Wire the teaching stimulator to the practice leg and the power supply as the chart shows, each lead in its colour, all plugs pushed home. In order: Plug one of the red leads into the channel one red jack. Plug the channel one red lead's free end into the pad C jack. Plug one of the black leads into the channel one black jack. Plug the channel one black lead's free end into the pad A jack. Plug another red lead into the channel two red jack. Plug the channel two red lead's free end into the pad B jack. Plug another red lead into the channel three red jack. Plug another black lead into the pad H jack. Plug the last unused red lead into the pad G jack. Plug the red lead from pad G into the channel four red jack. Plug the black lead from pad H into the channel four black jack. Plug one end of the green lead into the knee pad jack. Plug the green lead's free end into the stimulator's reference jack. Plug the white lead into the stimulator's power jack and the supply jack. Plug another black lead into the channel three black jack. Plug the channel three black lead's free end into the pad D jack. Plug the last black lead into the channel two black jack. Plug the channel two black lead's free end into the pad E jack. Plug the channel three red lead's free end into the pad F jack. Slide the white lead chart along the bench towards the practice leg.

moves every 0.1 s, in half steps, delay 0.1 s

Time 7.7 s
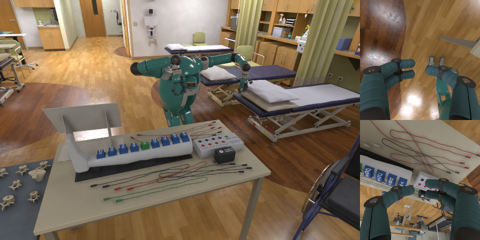C529 R504644588515597482568504573019t500481629i512517631m488517631e426607616 L644680701500600500425500433018t500518629i512483631m488483631e636616775

R599572517507466503500e583548449
R597572523507464503500e586548457
R594574530507464503500
R591572537505464504500
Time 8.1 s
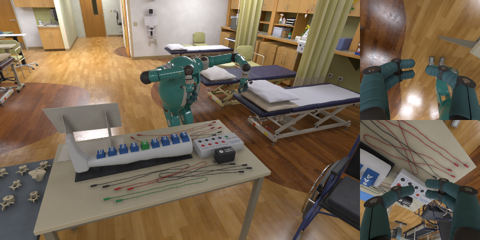C529 R526660591515599493546499589019t500481629i512517631m488517631e445619604 L644681701500600500425500433018t500518629i512483631m488483631e636617775

R587574545502464505500
R585576550502464505500
R581576555502462505500
R576576561502462505500
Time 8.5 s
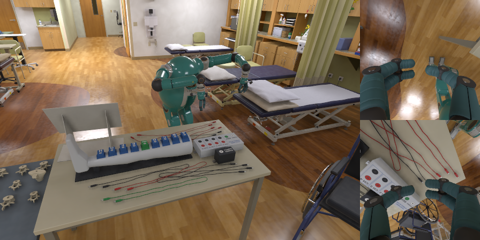C529 R546677601512599500520498598019t500481629i512517631m488517631e465630600 L644680701500600500425500433018t500518629i512483631m488483631e636616775

R570576565499462506500
R564576569498460505500e581536516
R559576574498458505500
R554574576496458505500
